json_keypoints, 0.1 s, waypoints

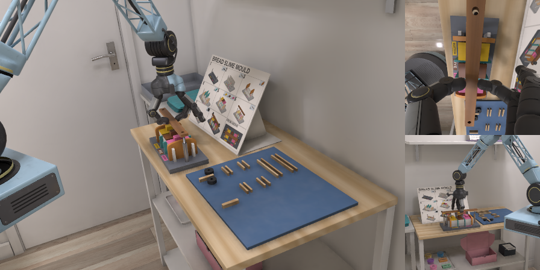R 700 -1 125, 0 0 -100, 83 -55 0, 22, tips 0 -25 157, 30 100 173, 0 20 160, -30 101 174. Camera -215 -858 633, 71 57 -42, 58 -81 -11
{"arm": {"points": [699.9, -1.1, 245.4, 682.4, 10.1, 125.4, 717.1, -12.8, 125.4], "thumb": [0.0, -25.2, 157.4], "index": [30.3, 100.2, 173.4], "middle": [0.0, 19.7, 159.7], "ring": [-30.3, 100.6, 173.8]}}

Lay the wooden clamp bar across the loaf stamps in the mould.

{"arm": {"points": [701.9, -1.5, 239.3, 690.5, 5.8, 119.3, 713.0, -9.0, 119.3], "thumb": [0.0, -22.5, 156.2], "index": [30.3, 100.3, 173.3], "middle": [0.0, 15.8, 158.2], "ring": [-30.3, 100.5, 173.9]}}
